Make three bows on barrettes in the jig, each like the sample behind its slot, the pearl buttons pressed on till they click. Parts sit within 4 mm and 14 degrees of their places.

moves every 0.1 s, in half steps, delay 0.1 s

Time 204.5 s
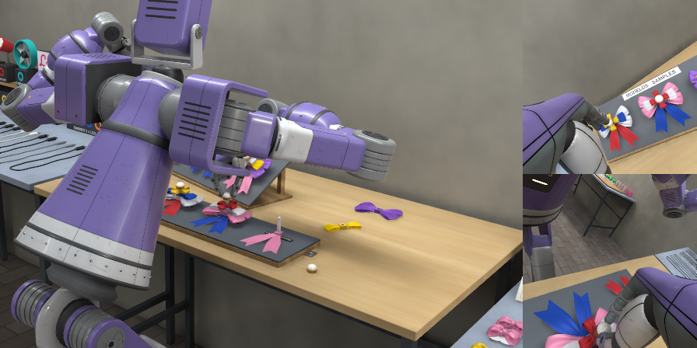C518 R484649663500600500401500514006t516532624i516561625m506545564r490542558e560608610 L423609738500600500438500422096t515512623i521394624m504394625r487393622e355609697

R500510500
hold
R502502499500502500500
hold
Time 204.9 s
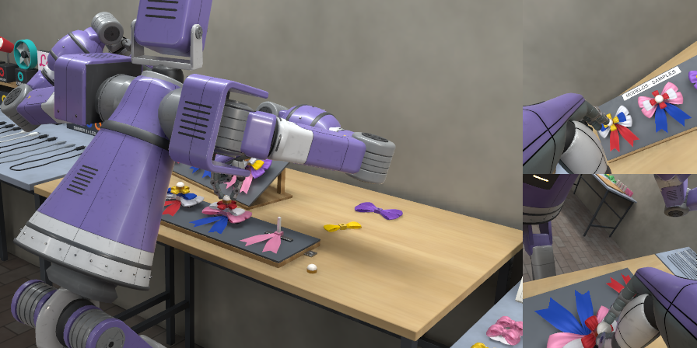C518 R484650663500600500401500515006t516532624i516561625m506545564r490542558e560609609 L423609738500600500438500422096t515512623i521394624m504394625r487393622e355608697

R500500500
Rt500505499i500496499
Rt500502500i500499500
Rt500499500i500501500
Ri500501500
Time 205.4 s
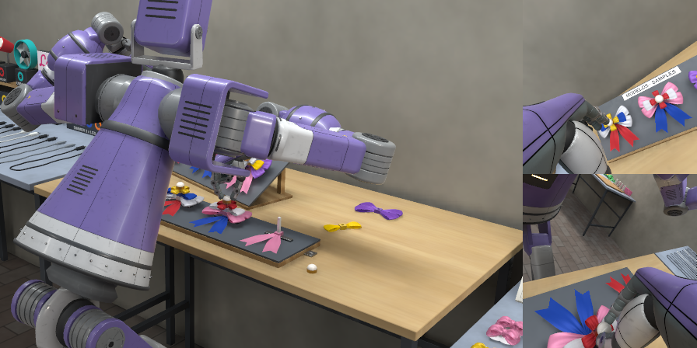C518 R484650663500600500401500515006t516532625i516562625m506545564r490542558e560609609 L423609738500600500438500422096t515512623i521394624m504394625r487393622e355608697

Rt500498500i500502500
Rt500497500i500502500
Rt500494500i500505500m500500502r500500501
Rm500498504r500499504
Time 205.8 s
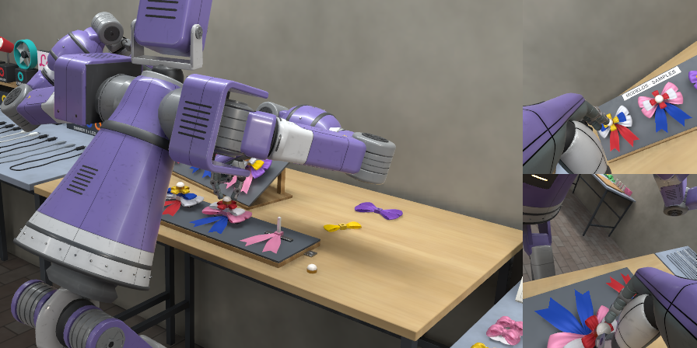C518 R484650663500600500401500515009t516530625i516564625m506545564r490542558e560609609 L423609738500600500438500422096t515512623i521394624m504394625r487393622e355608697

Rm500498505r500498506
Ri499502500m500499507r500498506
R500498500m500501506r500499504
R500488500t499500500m500500502r500500503
